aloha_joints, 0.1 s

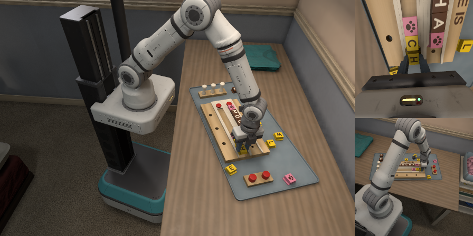R joints 7 37 111 0 32 -131, 559 -58 49, 1 0 -100, 83 56 1, 27. Torso joints 479. Base. Camera 512 -708 826, -25 66 -71, 93 36 1
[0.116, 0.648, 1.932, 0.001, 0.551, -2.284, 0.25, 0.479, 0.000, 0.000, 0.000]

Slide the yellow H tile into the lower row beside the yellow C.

[0.080, 0.630, 1.981, 0.003, 0.524, -2.250, 0.17, 0.479, 0.000, 0.000, 0.000]
